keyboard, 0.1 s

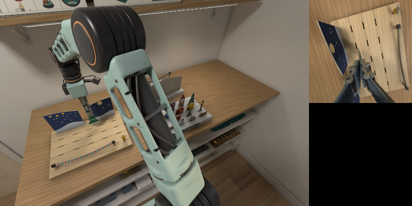R -316 483 464, -1 100 0, 45 0 -89, 2. Base. Head -27 43. Camera 636, 0 68 73, 100 0 0

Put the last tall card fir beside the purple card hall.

> d23 r1 w6 x2
